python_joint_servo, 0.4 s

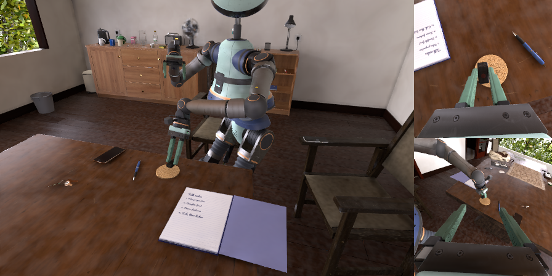R joints 37 33 -18 139 -104 79 -5, 365 -38 313, 33 83 -45, 94 -32 11, 80. L joints 66 47 -83 103 -139 84 90, 519 280 58, 42 29 -86, 53 -85 -3, 25. Torso joints 341. Camera 789 1082 608, -42 -78 -47, -88 47 0
right.servo_j([0.652, 0.582, -0.306, 2.421, -1.807, 1.383, -0.083])
right.gripper.move(0.080)
left.servo_j([1.151, 0.826, -1.444, 1.794, -2.432, 1.473, 1.577])
left.gripper.move(0.025)
torso.move(0.341)

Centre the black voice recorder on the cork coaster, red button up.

right.servo_j([0.651, 0.582, -0.305, 2.421, -1.806, 1.382, -0.084])
left.servo_j([1.124, 0.797, -1.464, 1.716, -2.471, 1.354, 1.494])
left.gripper.move(0.018)
